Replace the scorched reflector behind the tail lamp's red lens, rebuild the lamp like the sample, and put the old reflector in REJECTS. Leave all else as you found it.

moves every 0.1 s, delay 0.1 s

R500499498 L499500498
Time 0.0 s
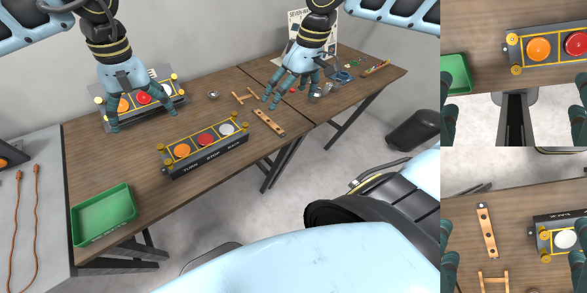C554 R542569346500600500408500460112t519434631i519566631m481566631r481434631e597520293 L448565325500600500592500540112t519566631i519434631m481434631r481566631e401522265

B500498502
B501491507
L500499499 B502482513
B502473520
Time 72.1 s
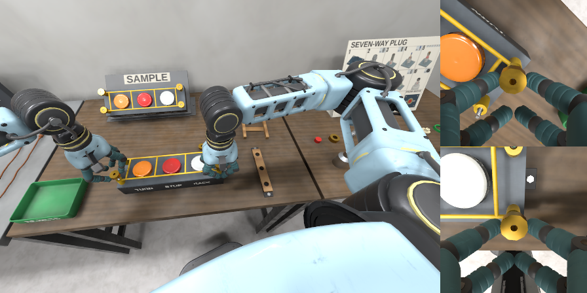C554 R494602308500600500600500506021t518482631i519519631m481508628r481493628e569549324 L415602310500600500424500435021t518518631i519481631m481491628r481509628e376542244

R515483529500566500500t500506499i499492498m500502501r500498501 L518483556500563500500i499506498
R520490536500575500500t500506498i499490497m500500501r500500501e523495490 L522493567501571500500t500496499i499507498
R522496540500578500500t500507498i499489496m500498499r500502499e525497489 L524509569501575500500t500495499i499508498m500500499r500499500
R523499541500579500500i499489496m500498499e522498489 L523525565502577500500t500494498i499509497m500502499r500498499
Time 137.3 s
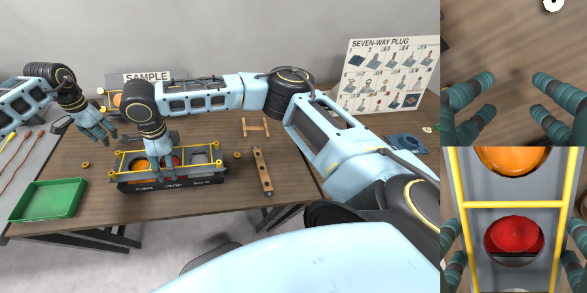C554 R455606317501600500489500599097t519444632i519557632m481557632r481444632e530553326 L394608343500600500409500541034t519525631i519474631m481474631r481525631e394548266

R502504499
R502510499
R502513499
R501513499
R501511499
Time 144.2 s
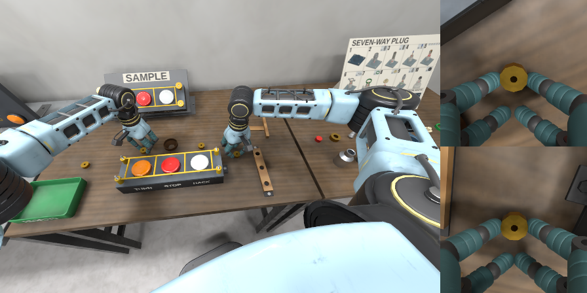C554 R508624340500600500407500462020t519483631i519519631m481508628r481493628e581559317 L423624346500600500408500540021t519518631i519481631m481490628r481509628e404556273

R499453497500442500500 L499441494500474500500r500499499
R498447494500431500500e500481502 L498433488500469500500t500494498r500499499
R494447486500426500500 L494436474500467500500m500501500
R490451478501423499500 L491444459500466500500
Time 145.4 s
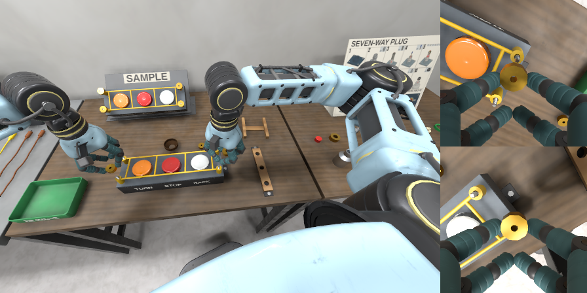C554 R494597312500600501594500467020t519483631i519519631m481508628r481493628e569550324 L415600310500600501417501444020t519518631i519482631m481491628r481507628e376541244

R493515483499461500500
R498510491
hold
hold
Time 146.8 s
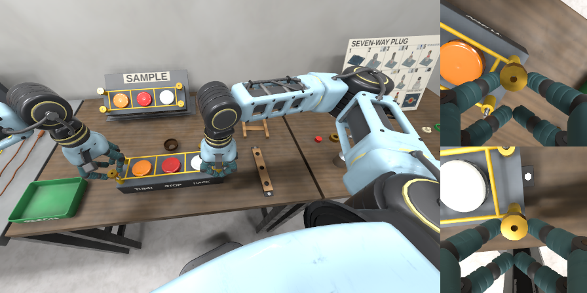C554 R493602308500600500600500500020t519483631i519519631m481508628r481493628e567553325 L415601309500600500419500442020t519518631i519482631m481491628r481507628e376542243

R501512499 L500512500
R501511500 L500512499
R500508499 L500508499
R500504499500504500500 L501504499500504501500
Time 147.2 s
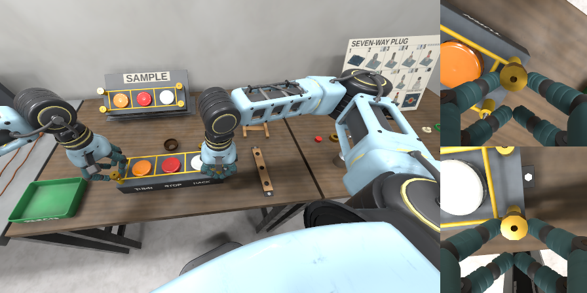C554 R493605308500600500600500500020t519483631i519519631m481508628r481493628e567555324 L415605309501600500419500442020t519518631i519482631m481491628r481507628e376543244

R497501500500524500500 L505501501500525501500
R493501501500548500500 L509501502500549500500
R491501504500567500500 L513501502500567500500
R490501506500576500500i499490498e492500503 L514500500500576500500
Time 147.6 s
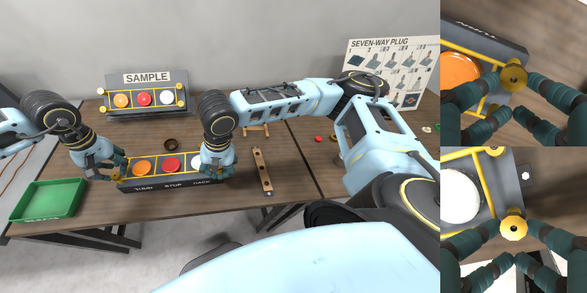C554 R491606308500600500596500471020t519482631i519518631m481508628r481493628e565556325 L416606310500600500405500469020t519518631i519482631m481491628r481507628e377544245

R492501508500580500500 L515500497501580500500
R494500510500581500500 L515500494501581500500e502498503
R496500511500582500500 L513501491500581500500
R499501511500582500500i499490497 L511501489500581500500
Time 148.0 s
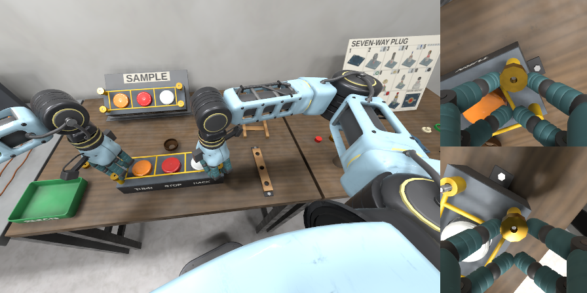C554 R489606311500600500550500413020t518482631i519519631m481508628r481493628e564555326 L420606310500600500410500543020t519518631i519482631m481491628r481507628e377544247

R502501511500582500500 L508500486500581500500
R504501511500581500500 L505500485500581500500
R507500510500581500500e509499498 L502500484500582500500
R509500508500581500500i499490497 L499500484500582500500e494502489
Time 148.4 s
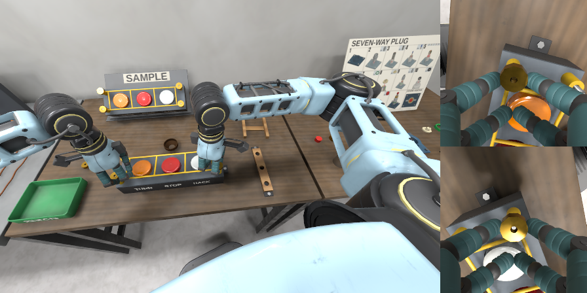C554 R489606315500600500453500412020t518482631i519519631m481508628r481493628e565556325 L423605306500600500487500599020t518518631i519482631m481491628r481507628e376545245

R511500506500582500500i499490497 L496500485500581500500e494500488
R512501504500582500500i499490497 L493500486500581500500e494498487
R513501501500581500500i499490497 L490501489500581500500
R513500498500581500500i499490497 L488500491500581500500
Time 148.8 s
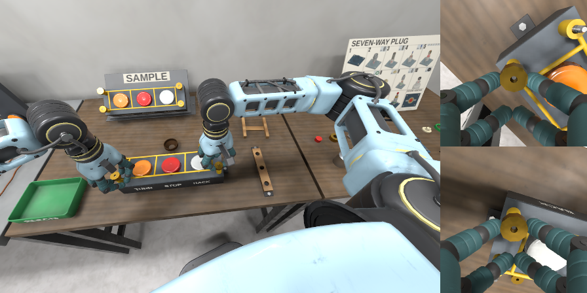C554 R492606317500600500402500482020t518483631i519519631m481508628r481493628e568555324 L422605301499600500570500572020t519518631i519482631m481491628r481507628e374544241

R513500496500581500500i498490497 L486500494500581500500
R512501493500581500500i498490497 L486500497500581500500
R510501491500581500500i498490497 L486500501500581500500
R508501489500581500500i498490497 L486500504500581500500e499499497
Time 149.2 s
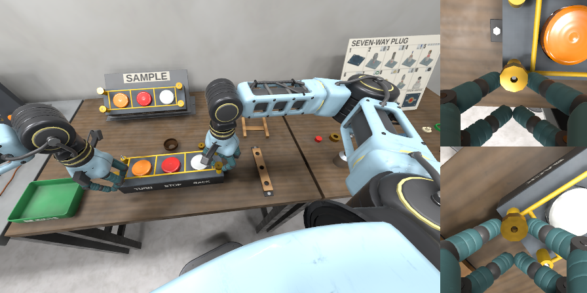C554 R496606316500600500424500565020t518483631i519519631m481508628r481493628e572557322 L417605300500600500600500490020t519518631i519482631m481491628r481507628e373546237

R505501487500581500500i498490497 L488500507500581500500
R503500487500580500500i498490497 L490500509500581500500
R500500487499580500500i498490497e496502501 L493501511500581500500
R497501487499581500500i498490496e492503502 L495501513500581500500
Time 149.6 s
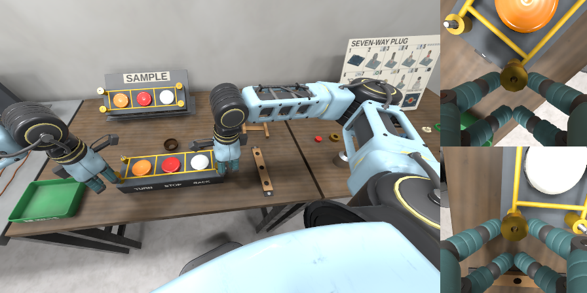C554 R497606313500600501503499600020t518483631i519519631m481508628r481493628e573558322 L413606302500600500555500417020t519518631i519482631m481491628r481507628e373546238

R494501488499581500500i498490497e489503503 L499500514500581500500
R493501490500577500500i498490497e489503504 L502500513500577501500
R494500493500556500500i498490497 L503500509501557501500
R497500496500532500500i498490497
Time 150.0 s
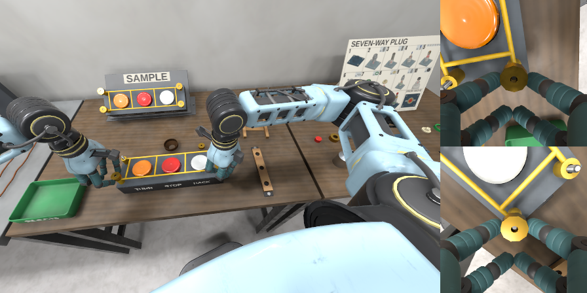C554 R495606309500600500578500563020t518483631i519519631m481508628r481493628e570559323 L413606307500600500472500404020t519518631i519482631m481491628r481507628e374546241

Ri498490497 L501500501500514500500
Ri498490497
Ri498489497
Ri498490497
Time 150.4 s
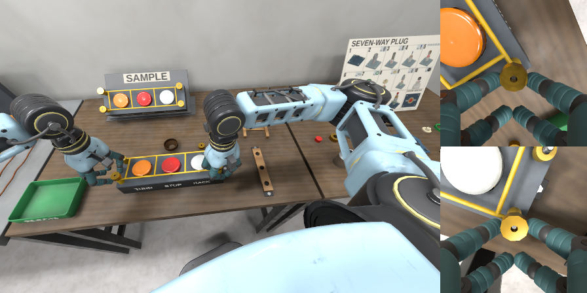C554 R495606308500600500588500547020t519483631i519519631m481508628r481493628e569559323 L413606307500600500454500411020t519518631i519482631m481491628r481507628e374546241

Ri498490497
Rt500505498i498492498 Lt500496499i500508498
Rt500502499i499497499 Lt500499500i500503499
R501499499500496500500t500499500i500501500m500501500r500499500 L501499498500496500500t500501500i500499500m500499500r500501500
R504499501500476500500t500497500i500503500m500503500r500497500 L500499494500475500500t500503500i500497500m500497500r500503500
R507499504500452500500t500495500i500505500m500506500r500494500 L500499490500452500500t500505500i500495500m500494501r500506501
R508499507500433500500t500493500i500507500m500512502r500488502 L501499487500433500500t500507500i500494500m500489502r500513502
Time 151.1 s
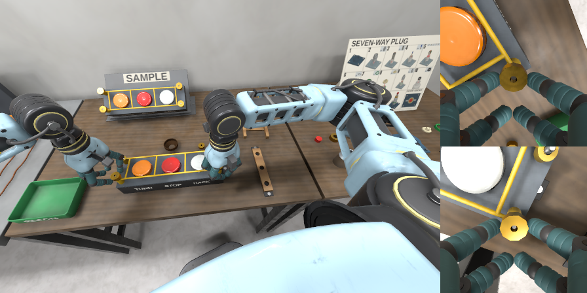C554 R495606309500600500581500559025t519480631i519521631m481509628r481491628e571559323 L413606307500600500467500406025t519520631i519479631m481490628r481508628e374546240

R507499510500424500500t500496500i500503500m500512502r500488503 L503499486500424500500t500504500i500497500m500489502r500513503e497497492
R504500512500421500500m500510502r500490503 L505499487500421500500t500501500m500491502r500511502
R502500512500420500500m500506502r500493502 L507499488500420500500m500494501
R499500512500419500500m500504501e500494501 L509499490500419500500r500504501
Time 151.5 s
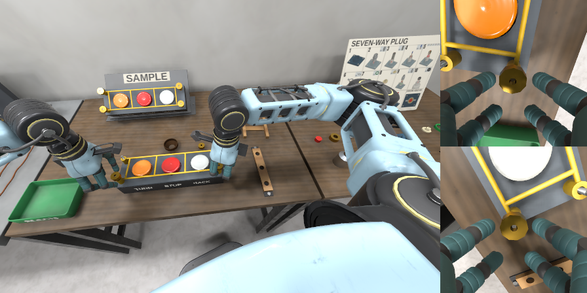C554 R497606312500600500523500597034t519475631i519525631m481520630r481480630e572558322 L413606303500600500536500407034t519525631i519475631m481480630r481520630e373546238

R497499511501419500500 L511499492500419500500
R494499510501419500500 L512500495500419500500m500498500e503497506
R492499508500419500500r500499500 L513500497500419500500
R490500506500419500500 L513500500500419500500
